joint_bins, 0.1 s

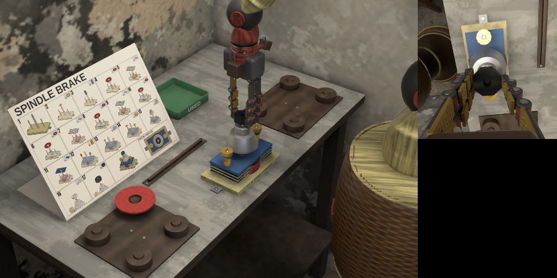R joints 15 -1 34 110 -1 37 -76, 448 -114 174, -1 -1 -100, 88 -47 -1, 43. Torso joints 263. Base. Camera 223 1225 1072, 19 -79 -58, -97 -22 -1

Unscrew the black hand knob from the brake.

128 128 128 128 127 128 84 65 128 128 128 128
